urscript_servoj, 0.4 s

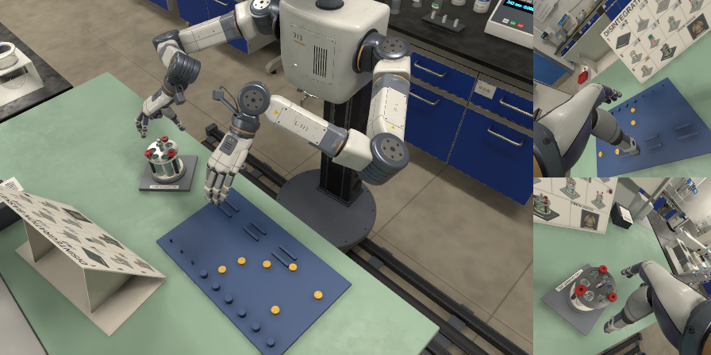R joints 67 46 -59 116 42 -115 90, 539 -248 152, 0 0 -100, 76 -65 0, 96, tips 15 -12 123, 24 104 125, 7 106 125, -10 40 66, -21 39 60. L joints 80 30 -60 100 51 -98 56, 608 112 230, 0 0 -100, -100 0 0, 96, tips 15 12 123, 21 -106 124, 4 -106 125, -13 -107 122, -28 -104 102. Torso joints 630. Base. Camera 1041 677 1008, -48 -48 -74, -66 75 -6
servoj([1.1732, 0.7978, -1.0289, 2.0327, 0.7301, -2.0053, 1.5682]) # right
rq_move(0) # right
set_thumb([0.015, -0.012, 0.123]) # right
set_index([0.024, 0.104, 0.125]) # right
set_middle([0.007, 0.106, 0.125]) # right
set_ring([-0.010, 0.040, 0.066]) # right
set_little([-0.021, 0.039, 0.060]) # right
servoj([1.3925, 0.5307, -1.0432, 1.7450, 0.8962, -1.7036, 0.9772]) # left
rq_move(0) # left
set_thumb([0.015, 0.012, 0.123]) # left
set_index([0.021, -0.106, 0.124]) # left
set_middle([0.004, -0.106, 0.125]) # left
set_ring([-0.013, -0.107, 0.122]) # left
set_little([-0.028, -0.104, 0.102]) # left
set_torso([0.630])
set_base([0.000, 0.000, 0.0000])

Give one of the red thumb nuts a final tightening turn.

servoj([1.1959, 0.7085, -1.0542, 1.9784, 0.7076, -1.9976, 1.5382]) # right
set_index([0.024, 0.106, 0.125]) # right
servoj([1.3919, 0.5314, -1.0427, 1.7460, 0.8960, -1.7026, 0.9777]) # left
set_base([0.000, 0.000, -0.0524])
